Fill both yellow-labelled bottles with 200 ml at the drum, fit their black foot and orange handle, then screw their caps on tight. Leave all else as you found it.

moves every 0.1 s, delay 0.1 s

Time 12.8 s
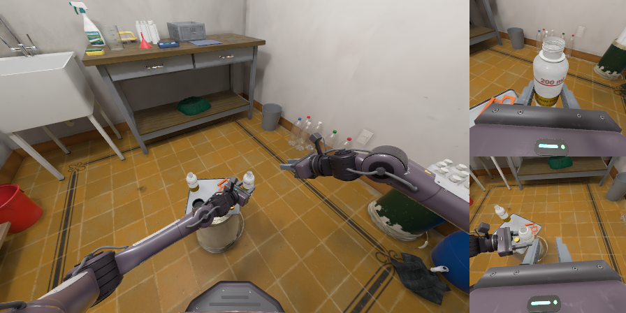C544 R550613354454564562580500559032e629571254 L518657362557540572578500438049e419618265

B514493480
B520490472
B526488464
B531485458
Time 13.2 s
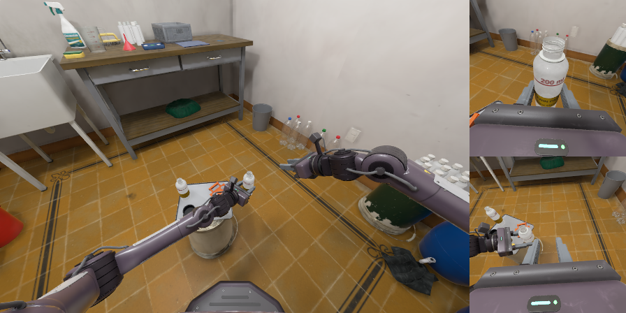C544 R550613355454564562580500559032e628572254 L519657362557539572578500438049e418618263

B535482451
B539480444
B543478439
B547476434
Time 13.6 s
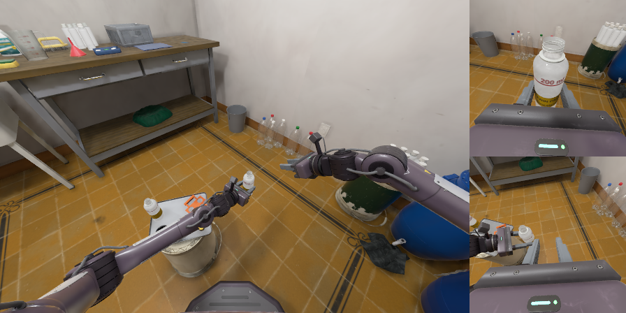C544 R550613355454564562580500559032e627571254 L519657362557540572578500438049e417617260

B550474430
B552472425
B554470423
B555470421
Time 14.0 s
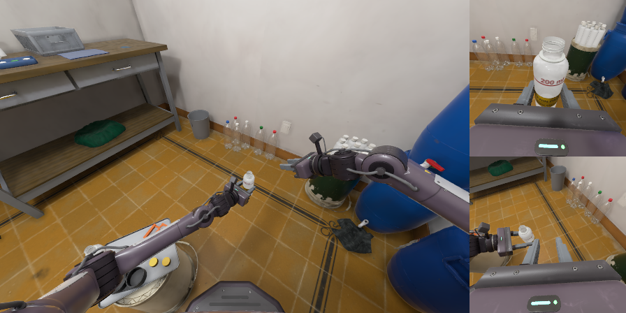C544 R550613354454564562580500559032e627571254 L519657362557540572578500438049e417617259

B556469419
B556469419
B556469419
B556470420
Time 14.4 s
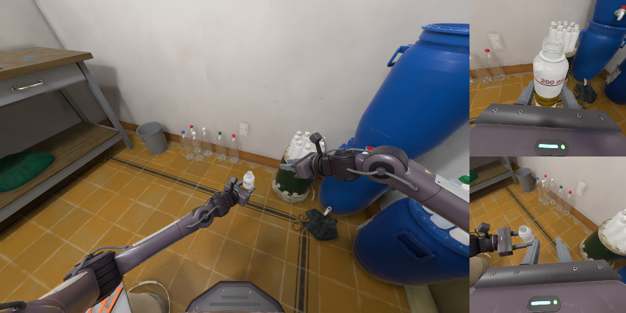C544 R550613354454564562580500559032e626571254 L519657362557540572578500438049e416617259

B555471423
B552472426
B549474429
B547475433
